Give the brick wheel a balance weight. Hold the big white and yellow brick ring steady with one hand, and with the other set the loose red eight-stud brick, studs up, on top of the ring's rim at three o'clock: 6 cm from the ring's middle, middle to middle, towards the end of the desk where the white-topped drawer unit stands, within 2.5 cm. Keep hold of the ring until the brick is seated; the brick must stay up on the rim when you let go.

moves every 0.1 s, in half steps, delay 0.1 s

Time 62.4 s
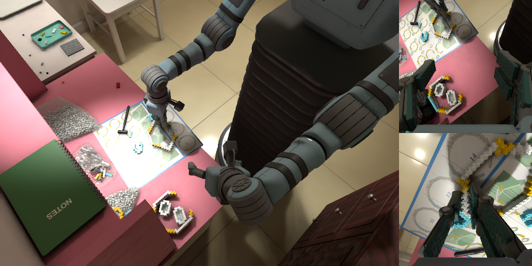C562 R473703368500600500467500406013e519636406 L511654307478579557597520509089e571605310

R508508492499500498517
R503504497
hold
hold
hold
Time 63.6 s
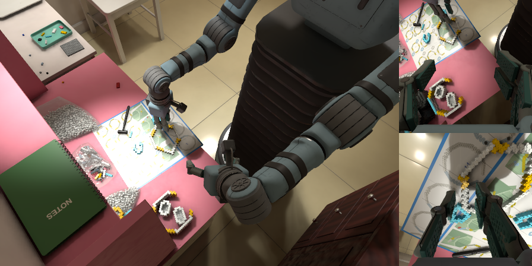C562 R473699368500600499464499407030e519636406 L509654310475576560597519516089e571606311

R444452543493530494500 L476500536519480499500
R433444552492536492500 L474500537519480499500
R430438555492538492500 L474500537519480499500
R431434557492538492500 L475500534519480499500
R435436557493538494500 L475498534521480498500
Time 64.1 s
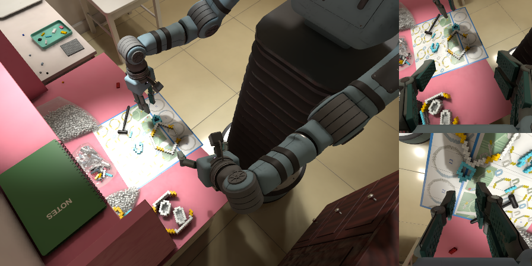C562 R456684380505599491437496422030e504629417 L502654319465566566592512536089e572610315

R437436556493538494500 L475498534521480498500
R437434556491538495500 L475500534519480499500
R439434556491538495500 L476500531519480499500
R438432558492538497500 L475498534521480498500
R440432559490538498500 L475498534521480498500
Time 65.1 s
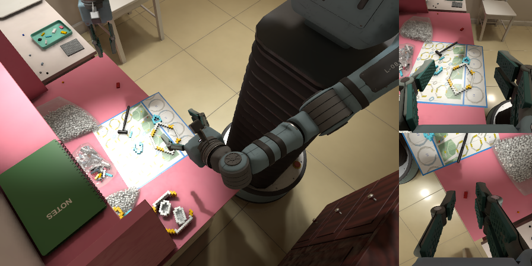C562 R427651409501596472403494478030e486603435 L490654336444544570575490566089e573620326

R479472524496516502500 L490500513506490500500
R490486513 L496500506504496500500
hold
R502500499502500499500
R501500497
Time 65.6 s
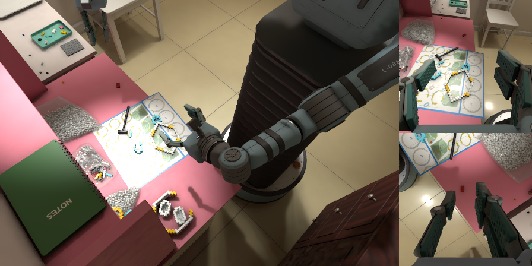C562 R424648413498596471401494486030e485600437 L488654338441542569572488568089e573622328

hold
hold
R500500500
R500506500e501508502 L500506500e501508502
R500516500e501518502 L500516500e501520502
R500530500e501532502 L500530500e501532502
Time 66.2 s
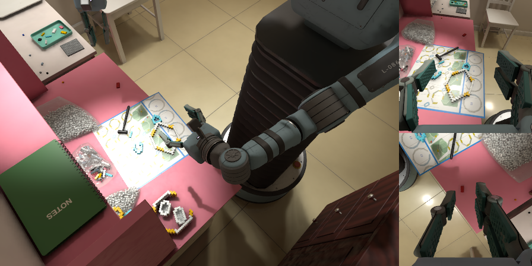C562 R424650413498596471401494486030e484601436 L489656338441542569572488568089e573623328

R500540500e501542502 L500540500e501542502
R502550499e501548502 L500550500e500548500
R500558500e503552501 L500558500e499548498
R500554500e500550500 L500554500e499546498
R500548500e501546502 L499548498e500546500
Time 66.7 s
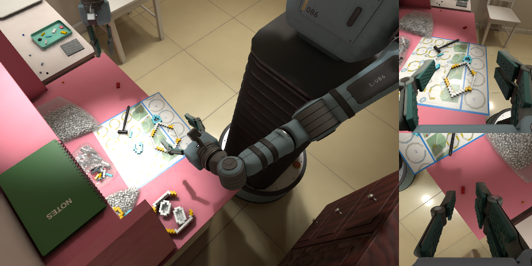C562 R424662413499596471401494486030e485613436 L488668338441542569572488568089e573635328

R500544500e501546502 L502546499e501548502
R500544500e501546502 L502544499e501546502
R500542500e501546502 L500544500e501546502
R500546500e501546502 L500546500e500546500
R500544500e501546502 L500544500e501546502
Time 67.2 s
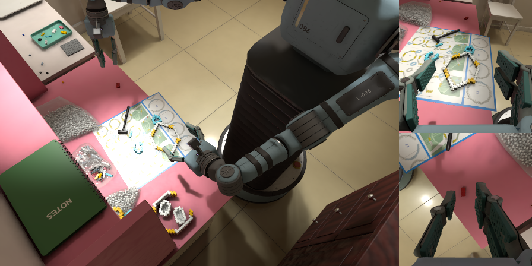C562 R424674413498596471401494486030e485625436 L488680338441542569572488568089e573647328

R502546499e501546502 L500546500e501546502
R500544500e501546502 L500544500e501546502
R500546500e501546502 L500546500e501546502
R500544500e501546502 L500544500e501546502
R500542500e501546502 L500542500e501546502
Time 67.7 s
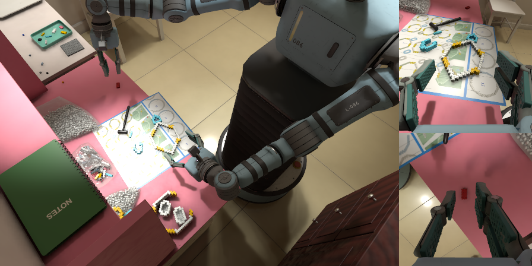C562 R424688413498596471401494486030e485637436 L488694338441542569572488568089e573659328

R500536500e499544503 L502536499e502548504
R502526499e499536503 L502528499e502542504
R502512499 L500514500
hold
R500500500
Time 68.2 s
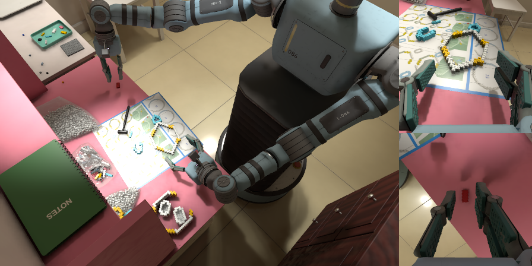C562 R424692413498596471401494486030e484644436 L488698338441542569572488568089e573667328

hold
hold
R500514500 L496506506
R498526501 L489512515
R498536501 L483516522
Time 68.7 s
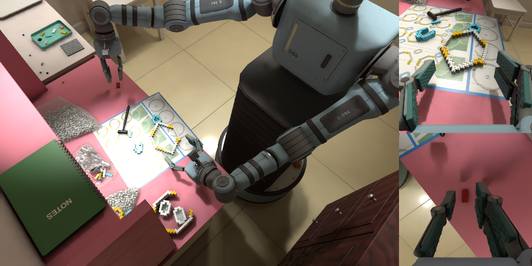C562 R424695413499596471401494486030e484644436 L487699339442542570572488568089e573666329

R498538501498502501500 L481518523
R498536501 L482516520
R500530500 L485514517
R500520500 L489508511
R500514500 L494506507
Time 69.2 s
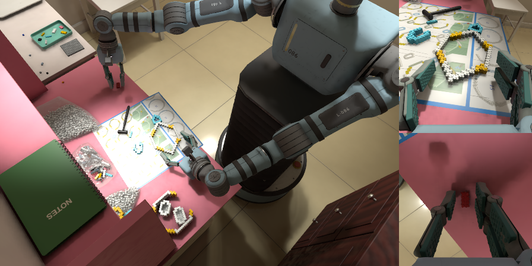C562 R424703413498595470401494486030e485646434 L483703344441542570572488568089e569661329

hold
L498502501
hold
R500504500502500499470 L500502500499500498479
hold
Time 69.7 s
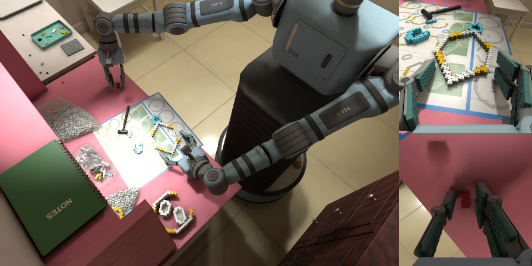C562 R424704413498595470401494486029e485645434 L483703345442542569572487568089e568660328

L500500500
hold
hold
hold
L500500500500500500493
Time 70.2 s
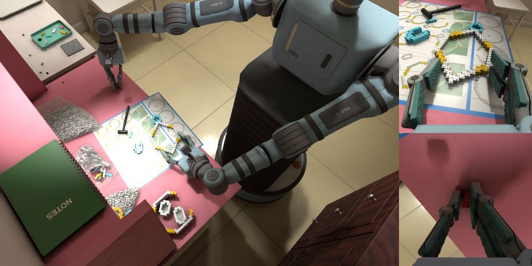C562 R423704413498596471401493486013e485645434 L483703345442542569572487568073e568660328

hold
hold
L500500500500500500504
hold
hold
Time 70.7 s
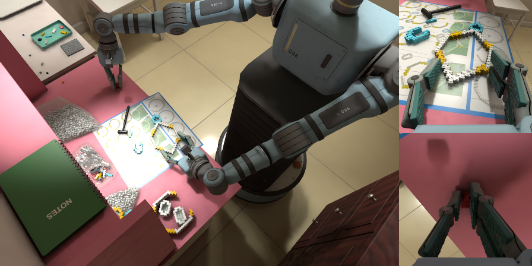C562 R423704413498596471401493486013e485645434 L483703345442542569572487568073e568660328

R505494496
R508482488499502498500
R511468478497504499500
R518460471
R532456457499502498500
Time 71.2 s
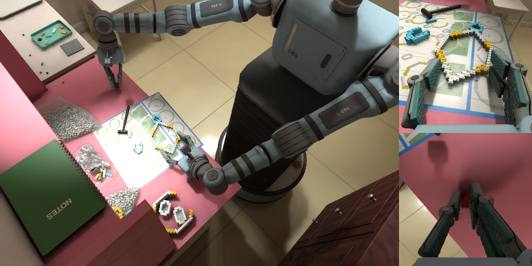C562 R425698409497595470401493489013e486649436 L483703345442542569572487568073e568660328

R544454445501504497500
R554460432501506497500
R560468425499506498500
R564478419497506499500
R565488417496508500500
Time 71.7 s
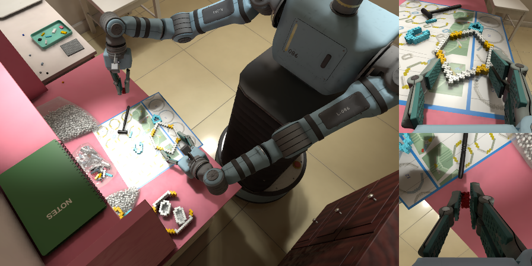C562 R440688389494596472400492495013e491658434 L483703345442543569572487568073e568660328

R561500418495508498500
R564510419495510498500
R565518421495510498500
R567526427497510497500
R565528438498508496500
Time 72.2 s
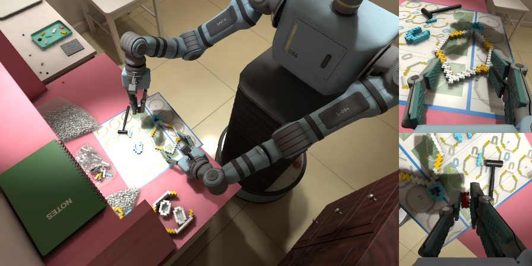C562 R457693370492595470400493504013e499669422 L483703345442543569572487568073e568660328

R560530451501506497500
R547526467501504497500
R533518480503502497500
R518510492
hold
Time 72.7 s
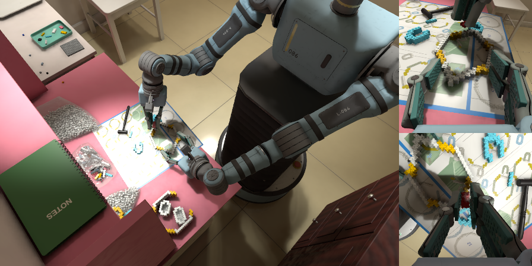C562 R466698363493596471400494507013e507675415 L483703344442543569572487568073e568660328

hold
hold
R495506498
R492514497
R495514498
R497510499
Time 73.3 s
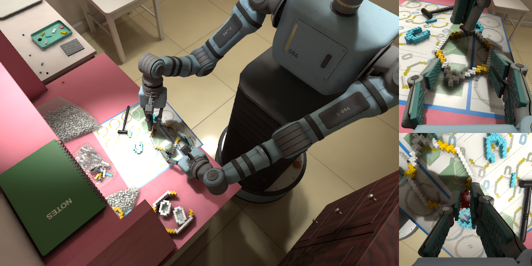C562 R465699363493596471400495506013e507675415 L483703344442543569572487568073e568660328

hold
R500502500
hold
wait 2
R500500500500500500512
hold
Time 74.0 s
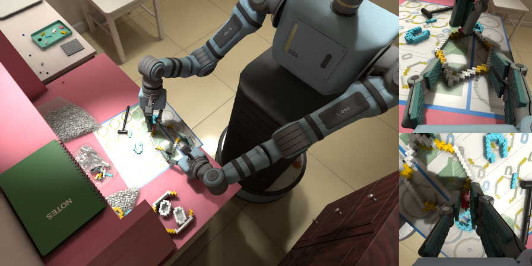C562 R465700363493596471400494506014e507675415 L483703345442543569572487568073e568660328

hold
hold
R500498500
R501490502498500501500
R499480503496500502531
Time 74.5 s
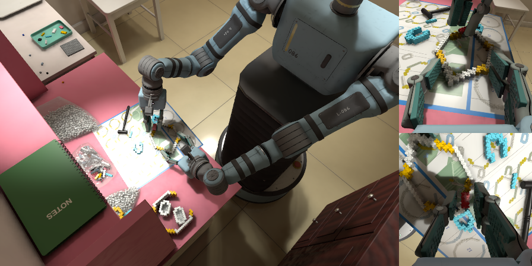C562 R464700363493595471400494506025e507675415 L483703344442543569572487568073e568660328

R492472508
R486464512496500500500
R478458524
R474458530
R472462531498500501500
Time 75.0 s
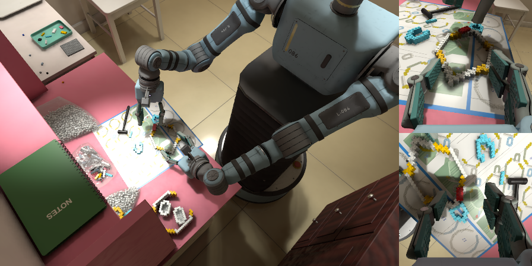C562 R460690368492594468400494507056e501670420 L483703344442542569572487568073e568660328

R476474525
R486484514
R495494504
hold
R500500500
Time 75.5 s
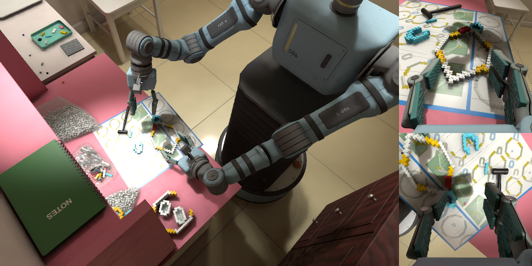C562 R457687371492594468400494507056e498667423 L483703344442543569572487568073e568660328

L500500500500500500516
hold
hold
hold
L502498499
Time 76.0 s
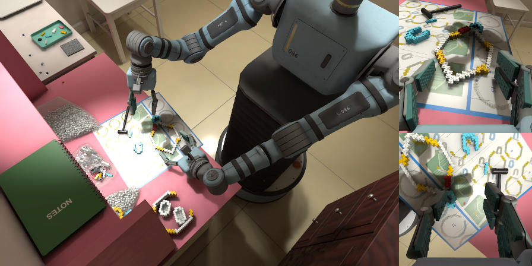C562 R457687371492594468400494507056e498667423 L483704344442543569572487568089e568659328

L508492492
L516486482
L528474473
L534466467
L537460465
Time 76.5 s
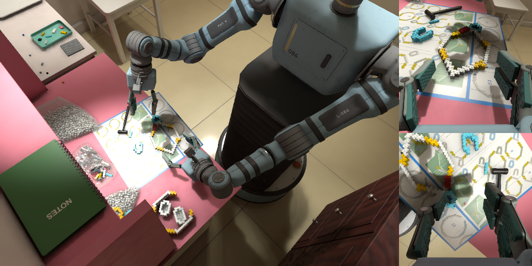C562 R457687371492594468400494507056e498667423 L488698338442543569572488569089e573666329

L533462469503500501500
L521476483
L508490492
hold
L500500500
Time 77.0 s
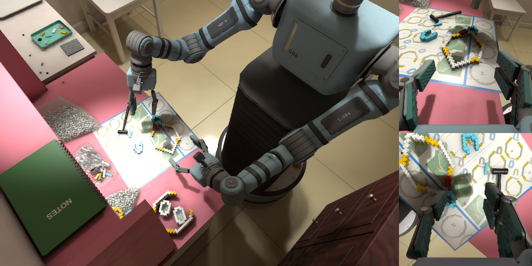C562 R457687371492594468400494507056e498667423 L492693335441542569572487569089e576669328

hold
hold
hold
hold
hold
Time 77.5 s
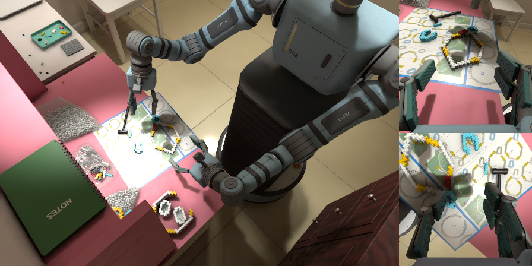C562 R457687371492594468400493507056e498667423 L492694335441542569572487569089e576669328

hold
hold
hold
hold
hold
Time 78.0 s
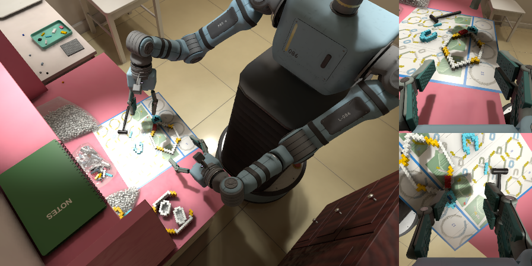C562 R457687371492594468400494507056e498667423 L492694335441542569572487569089e576669328

done
